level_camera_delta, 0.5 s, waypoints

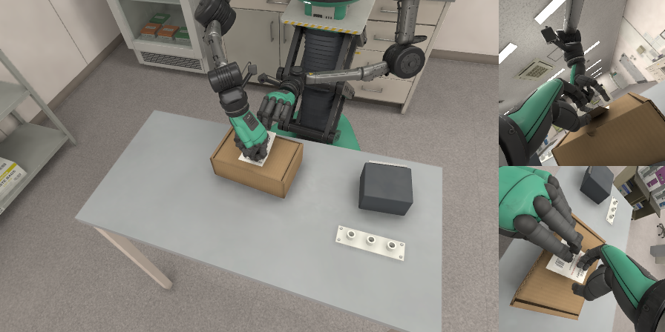R -68 645 537, -33 94 7, 79 32 -52, 34, tips 15 22 124, 24 70 125, 6 72 125, -10 40 66, -22 39 59. L -20 627 588, -37 50 -78, 21 87 45, 21, tips 15 -28 125, 23 -64 126, 6 -63 126, -10 -40 66, -21 -40 59. Base. Camera 747, -8 80 59, 100 9 0

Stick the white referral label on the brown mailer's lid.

R499509501501500501511t500500500i503522501m500500500r500501499l500500500 L512499528500500500496t500496500i500500500m500500500r500500500l500501501 B500500500
